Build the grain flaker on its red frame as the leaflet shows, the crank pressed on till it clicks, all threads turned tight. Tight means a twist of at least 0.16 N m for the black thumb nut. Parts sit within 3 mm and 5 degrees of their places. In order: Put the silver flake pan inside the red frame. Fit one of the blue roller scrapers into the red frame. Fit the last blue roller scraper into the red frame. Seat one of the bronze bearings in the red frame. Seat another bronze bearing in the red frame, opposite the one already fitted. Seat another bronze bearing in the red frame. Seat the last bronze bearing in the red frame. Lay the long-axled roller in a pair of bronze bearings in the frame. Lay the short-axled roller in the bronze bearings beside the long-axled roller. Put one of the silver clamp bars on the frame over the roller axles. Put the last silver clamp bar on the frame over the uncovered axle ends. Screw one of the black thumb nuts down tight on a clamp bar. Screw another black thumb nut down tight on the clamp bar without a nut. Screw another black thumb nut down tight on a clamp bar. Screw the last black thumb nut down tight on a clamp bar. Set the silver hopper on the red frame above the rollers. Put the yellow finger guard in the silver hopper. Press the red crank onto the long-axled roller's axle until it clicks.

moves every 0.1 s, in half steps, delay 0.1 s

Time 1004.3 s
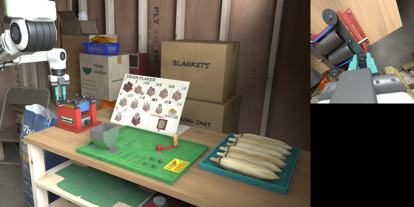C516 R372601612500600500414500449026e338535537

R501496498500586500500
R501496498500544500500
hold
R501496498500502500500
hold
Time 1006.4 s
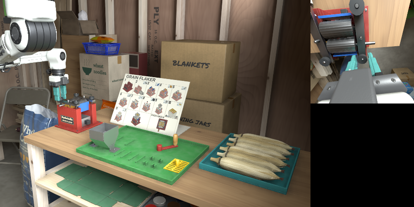C516 R373601612501600500466500406036e339538537

R500498500500386500500
R500500500498384499500e506514500
R500500500498384499500
R500500500500386500500
R500500500500386500500e505516497
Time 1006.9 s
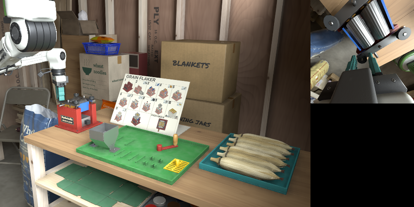C516 R372601612501600500563500423036e340542536

R501500498498386499500
R500498500500386500500
R502500501500386500500e509518498
R500500500499386502500
R500500500498386499500
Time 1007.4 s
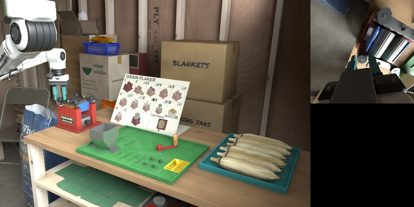C516 R373601612501600501599499514036e342547535

R501500498498386499500
R500500500500386500500e511518499
R500500500500386500500
R500498500500386500500
R501498498500386500500e515524498
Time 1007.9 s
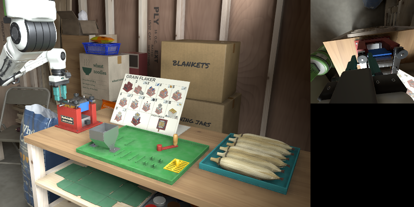C516 R373601612501600500539500592036e345552535

R500498500499386502500
R500500500500386500500e515520498
R500500500500392500500
R500500500500430500500
hold
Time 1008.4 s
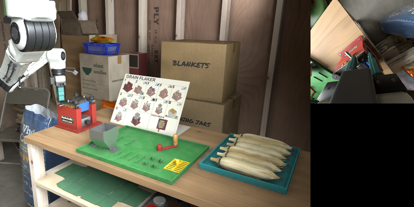C516 R372601612501600500442500582036e349558534

R500500500500496500500
R500498500500500500464
hold
hold
hold
hold
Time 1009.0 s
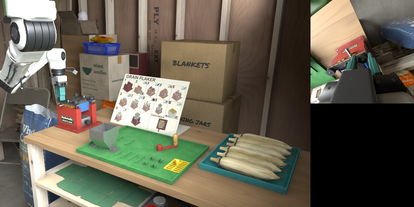C516 R373601612501600500433500574031e350559534

hold
R501498498500508500500
R501498498500544500500
R501498498500582500500e483480501
R501498498500602500500
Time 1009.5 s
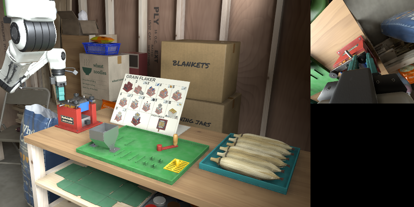C516 R373601612501600500449500586026e349558534

R501498498500606500500
R501498498500606500500e484478499
R501498498500608500500
R501498498500608500500
R501498498500606500500e487478502
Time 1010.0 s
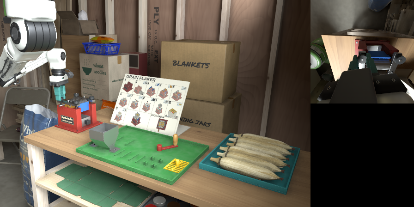C516 R373601612500600500541500591026e345552535

R500498500500606500500
R500498500500608500500
R500498500502608499500e487478501
R500498500501606498500
R500498500500606500500
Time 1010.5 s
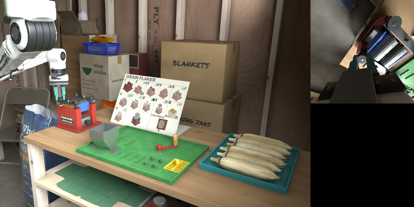C516 R372601612500600500598500518026e342547535

R500498500501606498500
R502498501501608498500e491480502
R502498499501608498500
R502498499501608498500
R501498498501606498500
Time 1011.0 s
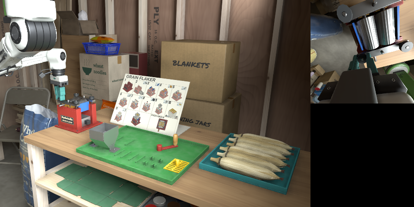C516 R372601612500600500571500430026e340542536

R501498498501606498500e493484502
R501498498500600500500
R502498499500566500500
R502498499
hold
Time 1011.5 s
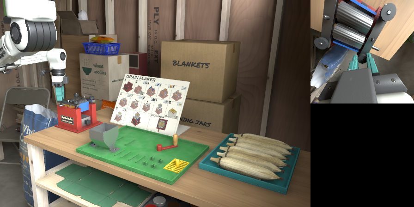C516 R372601612500600500505500400027e339539537

R501498498500504500500
hold
R501498498500504500511
hold
hold
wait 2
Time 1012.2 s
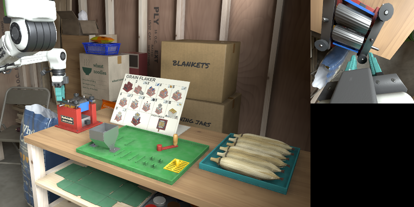C516 R373601612500600500503500400038e339539536

hold
R500492500
R500480500
R500464500
R498452499e493474504
R498452499e493472504
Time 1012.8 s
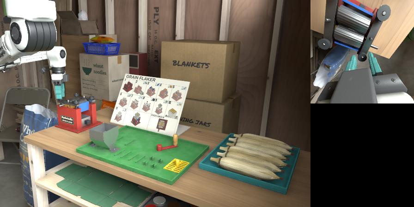C516 R373597612500600500502500400038e338537537

R500462500e493476502
R501476498
hold
R500496500
hold
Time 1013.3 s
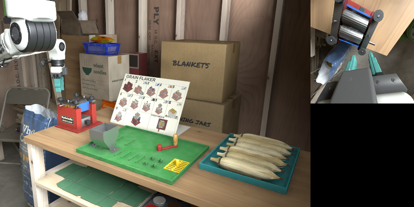C516 R372589612500600500502500400038e337532537

hold
B499500500
B491502500
B477504500
B466505500
B464506500
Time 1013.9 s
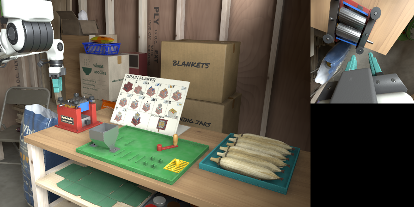C516 R369589608500600500502500400038e334532534

B472505500
B487502500
hold
hold
hold
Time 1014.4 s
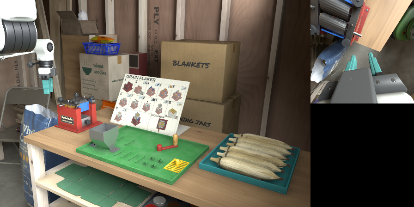C516 R362589600500600500502500400038e327532525

hold
hold
hold
hold
R511492491500496500500
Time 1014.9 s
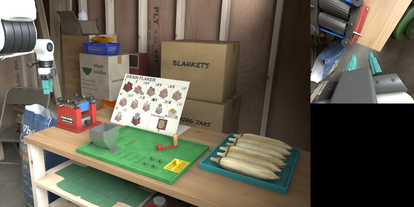C516 R362589599500600500502500400038e326532525

R526486481500490500540
R550490464500482500540
R566500451500476500540
R577508441500472500540e504522495
R582512438500470500540e509524498
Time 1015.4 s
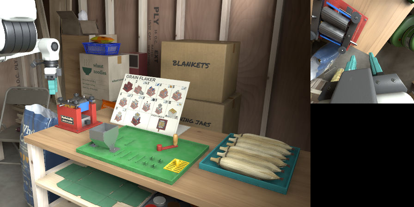C516 R373588591500600501517501401045e326535524

R585516437498470499540e514530502
R585518437498470499535e519534506
R582518438498470499500e523534507
R582516438500468500500e530534511
R582516438500468500500e527518516
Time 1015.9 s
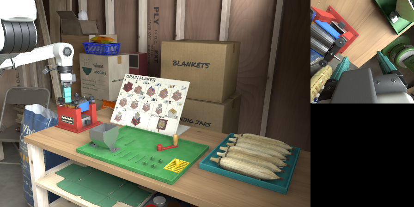C516 R395592575500600500543500410090e330542524

R582518438500470500500e529506523
R582516438498470499500e535512525
R584516439498470499500e543524525
R582518438500470500500e545510532
R582518438500470500500e549506533
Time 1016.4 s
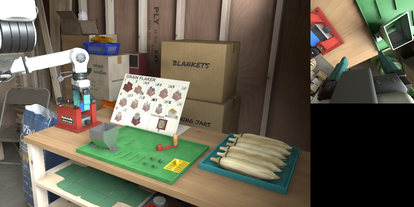C516 R416596559500600500566500425094e339547530

R582516438501468498500e557522527
R582516438499468498500e561518528
R577516441498472499500e563506533
R571514448500474500500e563510527
R553512459500480500500
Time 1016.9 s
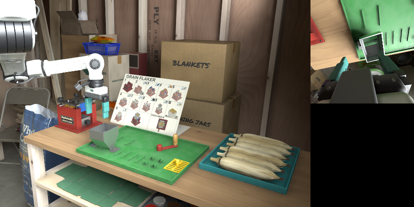C516 R437601544500600500584500445094e354550538

R535506473500486500500
R518502487
hold
hold
hold
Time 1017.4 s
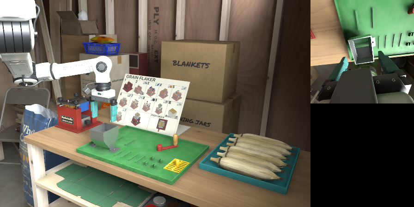C516 R444602539500600500588500453094e362553540

hold
hold
R498500499
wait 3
R501516498
R501532498
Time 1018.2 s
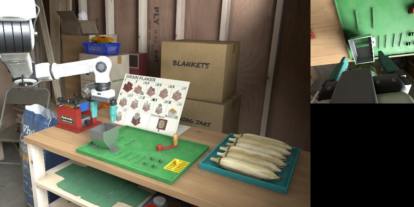C516 R444603539500600500588500452094e362553540

R501542498
R500542500
R501542498
R500536500
R500532500
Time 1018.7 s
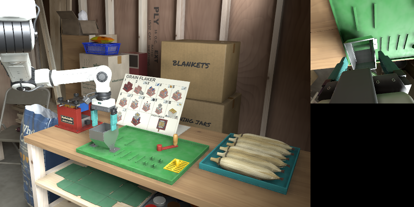C516 R444613538500600500588500452094e362558537

R500526500
hold
R498504499
R500500500
R500500500501500498460
R500500500501500498460e497494503
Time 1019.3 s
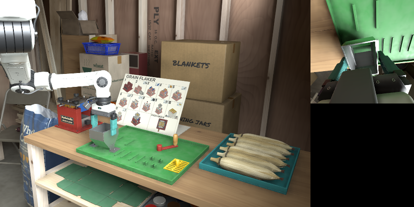C516 R444618539500600500588500452094e361560535

R501498498500500500460
hold
R500500500498500499460
R500500500498500499490
R500500500500500500490
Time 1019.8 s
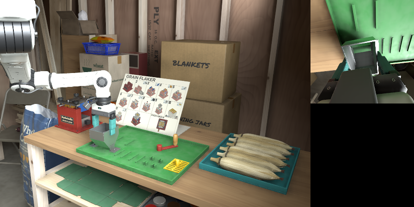C516 R444618538500600500588500452080e361559536

R500500500500500500490
hold
hold
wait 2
R500482500
R497460503500496500500
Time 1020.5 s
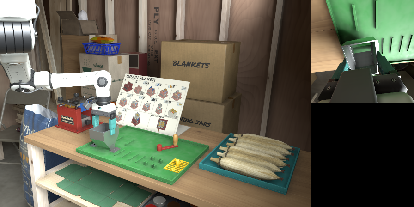C516 R444618538500600500588500452080e361559536

R489436518500490500500
R478422533500482500500
R465422550500472500500
R457432562500464500500e463446512
R452442573500458500500e459436513
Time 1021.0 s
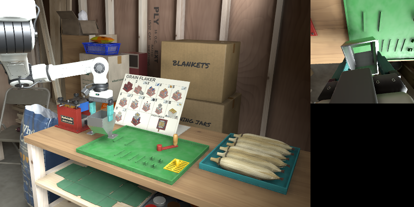C516 R440602545500600500593500464080e358554538

R448448579500456500500e461448505
R446454580500454500500e466466496
R446456580500454500500e472472496
R445458582500454500500e478474498
R445458582500456500500e478458504
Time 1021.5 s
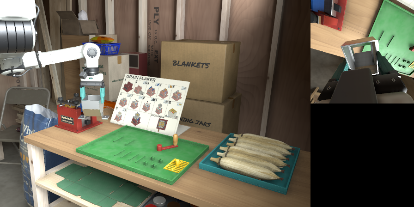C516 R426589565501600500600499503080e348542539

R445456582502456501500e479440508
R446456580502454501500e487448509
R448456581500454500500e494464507
R446458580500454500500e500468508
R446458580502454501500
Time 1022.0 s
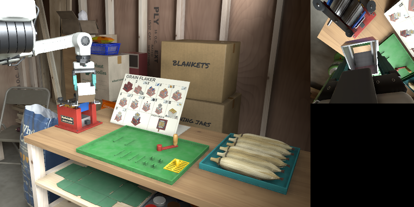C516 R412578586501600499590500543080e344531540

R445460582502454501500
R447466583500454500500
R448478581500454500500
R453502570502460501500
R461524555501470502500e518496509
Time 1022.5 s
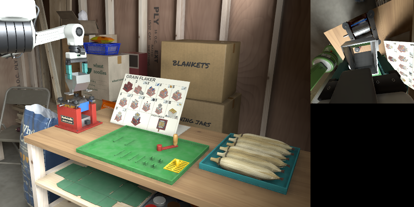C516 R398570608501600499565500576080e347524544

R478536531501482502500e513506506
R492536512e506512502
R499524502
hold
hold
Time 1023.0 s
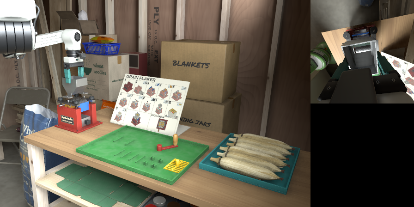C516 R392577616500600500552500585080e350525545

hold
hold
R502504501
R504510501
R504512501
R500510500
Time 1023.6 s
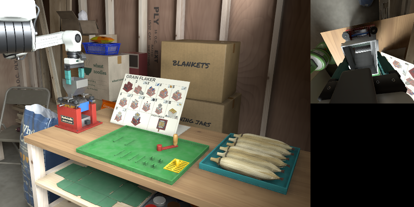C516 R393579616500600500553500585080e351526545

R500508500
R500506500
R500508500
R500512500
R500512500
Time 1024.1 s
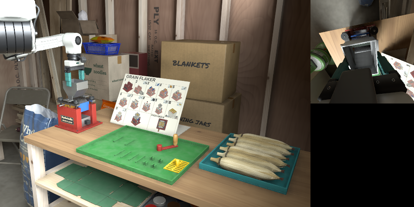C516 R393582616500600500553500585080e351527545

R501508498
hold
hold
R500498500
hold
hold
R500498500500500500510
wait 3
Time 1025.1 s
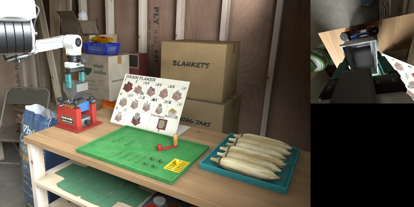C516 R393583616500600500552500585080e351528545

hold
hold
R500490500
R500472500
R509456492
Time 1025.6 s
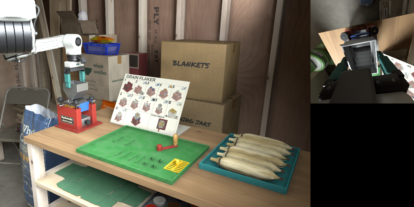C516 R393582616500600500552500585090e351528545

R523448478500502500500
R543462458499504502460e490482497
R565488442499504502460
R577510429500504500460
R582522426500504500500
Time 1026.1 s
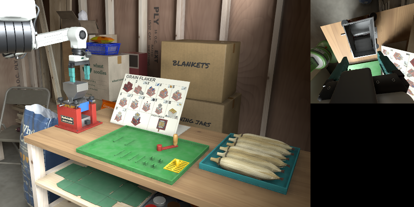C516 R404574606499600500555500584086e350524545

R579528427498504499460e515530500
R581530428498504499460e520526504
R579530427499506498467e524528505
R582530426501506498500e531528507
R581530428500504500500
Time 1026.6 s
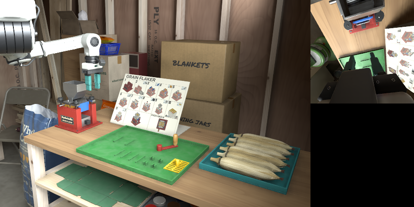C516 R424581587500600500558500581042e354532545

R581530428500504500500
R579530427498504499500
R579530427498506499500e550526508
R579530427e554522509
R579530427500504500500e558522508
